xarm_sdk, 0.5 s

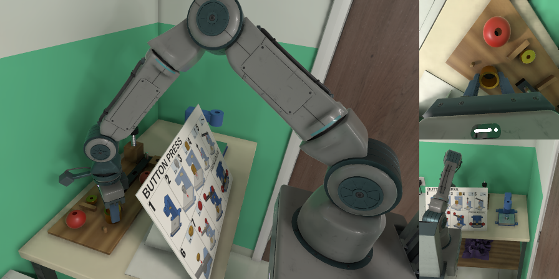R 588 22 38, 0 -1 -100, 75 -66 1, 41. Base. Camera 256 434 594, 18 -83 -52, -96 -27 11
arm.set_servo_cartesian([587.9, 21.7, 37.5, 179.6, 0.6, 48.3])
arm.set_gripper_position(320)
base.move(0.0, 0.0, 0.0)

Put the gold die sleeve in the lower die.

arm.set_servo_cartesian([586.9, 21.0, 81.5, 179.6, 0.6, 48.3])
arm.set_gripper_position(243)
base.move(-0.1, 0.0, 0.0)
